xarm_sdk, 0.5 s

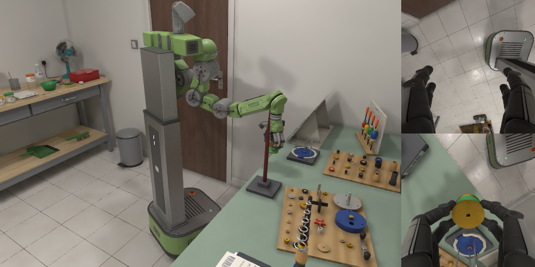R 263 -551 110, 0 0 -100, 25 97 0, 43, tips 19 -29 146, 18 30 146, -18 29 146, -18 -29 146. L 37 472 102, 0 0 -100, 0 -100 0, 126, tips 18 74 147, 18 -74 147, -18 -74 147, -18 74 147. Base. Camera -799 -1528 820, 48 77 -41, 84 -54 -3
right.set_servo_cartesian([263.0, -551.5, 109.6, -180.0, 0.0, 165.4])
right.set_gripper_position(288)
right.move_thumb(18.6, -29.2, 146.3)
right.move_index(18.4, 29.6, 146.1)
right.move_middle(-18.4, 29.1, 145.9)
right.move_ring(-18.4, -28.7, 145.9)
left.set_servo_cartesian([37.2, 471.8, 101.5, 180.0, 0.1, 0.0])
left.set_gripper_position(850)
left.move_thumb(18.4, 74.0, 146.6)
left.move_index(18.4, -74.1, 146.5)
left.move_middle(-18.4, -74.1, 146.5)
left.move_ring(-18.4, 74.1, 146.5)
base.move(0.0, 0.0, 0.0)

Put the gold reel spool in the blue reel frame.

right.set_servo_cartesian([280.9, -556.6, 140.6, -180.0, 0.0, 166.4])
right.set_gripper_position(187)
right.move_thumb(18.4, -18.5, 143.6)
right.move_index(19.4, 14.6, 142.1)
right.move_middle(-17.4, 15.2, 142.0)
right.move_ring(-17.4, -15.6, 142.9)
left.set_servo_cartesian([35.8, 472.0, 101.5, 180.0, 0.1, 0.0])
base.move(0.3, 0.0, 0.0)
